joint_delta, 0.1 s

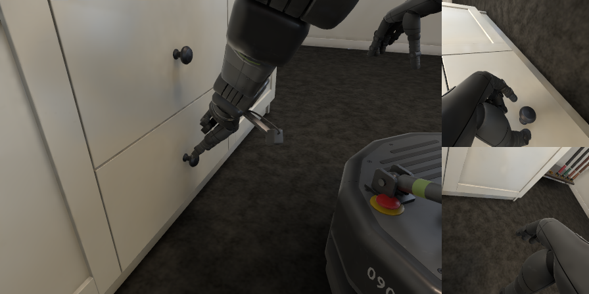R joints 8 13 -50 129 -36 -79 47, 344 -45 389, 0 0 -100, 100 0 0, 96, tips 15 -12 123, 21 106 124, 4 106 125, -13 107 122, -28 104 102. L joints 0 35 -13 93 -14 -21 -12, 390 387 221, 30 58 -76, -71 67 24, 32, tips 15 -15 124, 15 -79 125, 6 -43 74, -10 -40 66, -21 -39 60. Torso joints 10. Camera -183 545 568, 82 -28 -50, -34 -94 -2

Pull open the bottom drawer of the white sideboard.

R500501500501500500500500 L544501479428496537488500t500500500i500500500m499500500r499500500l501500500
